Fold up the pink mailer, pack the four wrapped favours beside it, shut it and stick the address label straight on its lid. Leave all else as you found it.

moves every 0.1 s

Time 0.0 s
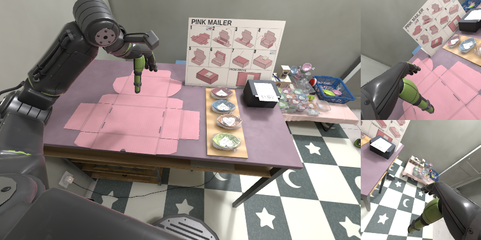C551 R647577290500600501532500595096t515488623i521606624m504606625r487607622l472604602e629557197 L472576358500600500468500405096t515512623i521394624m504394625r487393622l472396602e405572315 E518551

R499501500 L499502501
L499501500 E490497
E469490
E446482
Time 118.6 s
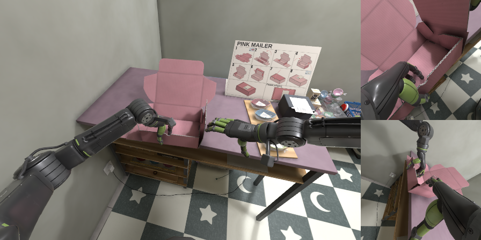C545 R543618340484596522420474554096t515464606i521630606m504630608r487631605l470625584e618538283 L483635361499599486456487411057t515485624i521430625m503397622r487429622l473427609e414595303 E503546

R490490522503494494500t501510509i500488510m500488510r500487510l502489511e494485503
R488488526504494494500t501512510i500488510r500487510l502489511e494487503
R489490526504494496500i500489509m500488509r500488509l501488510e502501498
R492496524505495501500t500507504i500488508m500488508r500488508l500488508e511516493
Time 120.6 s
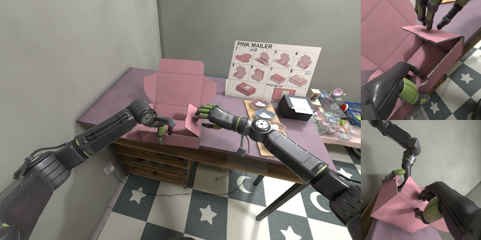C545 R523616367444566550432429517021t516534621i520567623m504572623r487580621l473582609e603599281 L483635361500599486456487411057t515485624i521430625m504397622r487429622l473427609e414595303 E503546

Rt499480504i501515503m500507502
Rt499480503i501518502
Rt500493500i501512500
Ri501507500 Lm501517503r500499500l500499500
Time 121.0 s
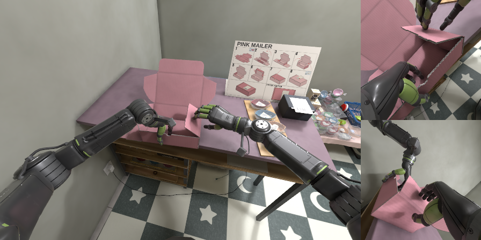C545 R523616367444566550432429517052t515514624i521583625m504579625r487580621l473582609e603599281 L483635361499599486456487411057t515485624i521430625m503397622r487429622l473427609e414595303 E503546

R496505504i501503500 Lt500505501i500493502m501513504r500492501l499493501
R497508504i501500500 L495524492t499516501i500481502m500508504r500482502l499481499
R498509503i500499500 L495516492t500520500i500472500m500503504r500475500l499475495
R498508503i500497500 L495507492t500517499i500474499m500503504r500479498l500481494
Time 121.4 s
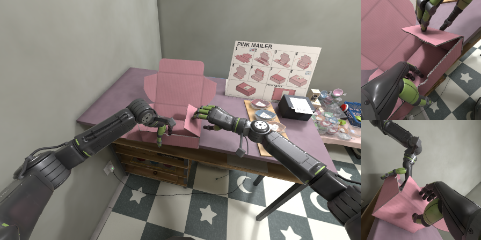C545 R523617367444566550432429517054t515514624i521587625m504579625r487580621l473582609e602600281 L483634360499599484456485411078t515499626i520419628m503393622r487411623l471409608e414595303 E503546

R499507504i501495501 L496499495i501473495m501506504r500486498l501491496
Ri501493501 L497490497i500489497m501511504r500494499l501496498
Ri500491500 L499483498i500498499m500511503
Ri500490500 L500479500i500501500m500503500l500499500
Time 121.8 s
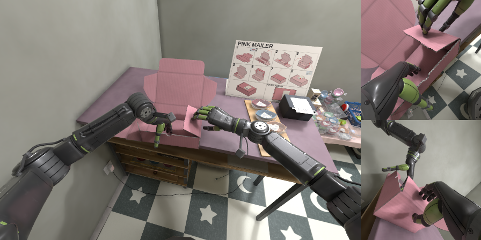C545 R523618367444566550432429517053t515514624i522585626m504579625r487580621l473582609e602600279 L482630357497597477457478412095t515508624i521396625m504400626r487398621l472398604e414592304 E503546

Ri500491499 L500487501m500499499l500501501
Ri500491499 L500496502m500497499l500501500
hold
Ri500493500
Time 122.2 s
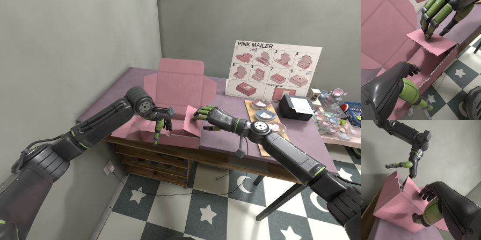C545 R523618367444566550432429517050t515514624i521580625m504579625r487580621l473582609e602600280 L482626356497597476457477412095t515508624i521398625m504398625r487398621l473401605e414591305 E503546

L499499504t500494500i500507500m500506500r500506500l500505503
L494480508500501500500t500488500i500513500m500512500r500512500l499512504
Ri500493499 L489463512503503501500t500488500i500512500m500512500r500512500
L487469514509510503500t500489500i500512500m500512500r500512500l500511501
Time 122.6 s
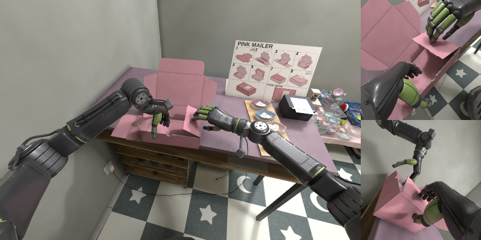C545 R523618367444566550432429517050t515514624i521580626m504579625r487580621l473582609e602600280 L480619358497597477456478413077t515499625i521408625m504407625r487407621l472410609e413587307 E503546

L487485515516517504500t500488500i500513500m500512500r500512500l500512500
L488494515519520505500t500488500i500512500m500512500r500512500l500511500
L488497514520521506500t500490500i500512500m500512500r500512500l500506500
Ri500495500 L488498514521521505500t500490500i500510500m500512500r500511500l500505500
